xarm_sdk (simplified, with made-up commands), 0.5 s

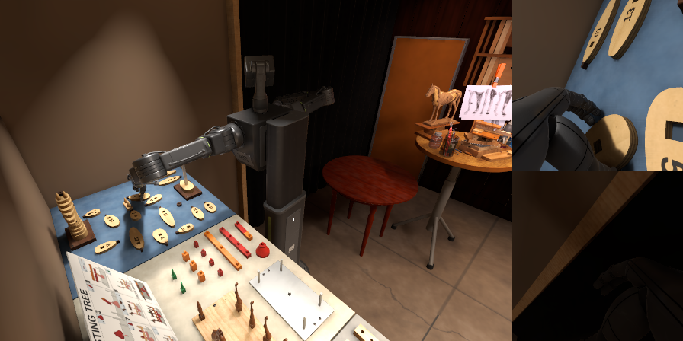R 403 -398 140, 0 0 -100, 98 20 0, 65, tips 12 0 104, 20 78 105, 6 78 106, -8 34 56, -18 33 50. L 440 464 13, 11 21 -97, -89 46 0, 66, tips 13 -1 105, 20 -82 105, 6 -77 106, -9 -34 54, -18 -33 49. Base. Camera -743 819 789, 61 -61 -51, -71 -70 -2
right.set_servo_cartesian([402.5, -398.3, 140.4, 179.9, 0.0, 101.4])
right.set_gripper_position(687)
right.move_thumb(12.2, 0.4, 104.1)
right.move_index(19.8, 77.9, 105.1)
right.move_middle(5.6, 78.3, 105.6)
right.move_ring(-8.2, 34.0, 55.7)
right.move_little(-17.6, 33.0, 49.9)
left.set_servo_cartesian([440.2, 463.6, 12.9, 180.0, 13.9, -117.3])
left.set_gripper_position(695)
left.move_thumb(12.7, -1.2, 104.5)
left.move_index(20.0, -82.1, 105.1)
left.move_middle(5.6, -77.3, 105.7)
left.move_ring(-8.8, -34.4, 54.0)
left.move_little(-18.3, -33.2, 49.0)
base.move(0.0, 0.0, 0.0)

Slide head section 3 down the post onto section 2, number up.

right.set_servo_cartesian([402.6, -398.2, 140.4, 179.9, 0.0, 101.4])
right.set_gripper_position(689)
right.move_thumb(12.3, 0.4, 104.1)
right.move_middle(5.6, 78.4, 105.5)
right.move_ring(-8.2, 34.1, 55.7)
right.move_little(-17.4, 32.9, 50.0)
left.set_servo_cartesian([440.7, 467.8, 33.3, 179.5, 8.7, -119.9])
left.set_gripper_position(714)
left.move_thumb(12.7, 0.7, 104.5)
left.move_index(19.9, -78.6, 104.9)
left.move_middle(5.6, -79.3, 105.7)
left.move_ring(-8.8, -33.4, 55.4)
left.move_little(-17.4, -33.2, 50.3)
base.move(-0.1, 0.0, 0.0)
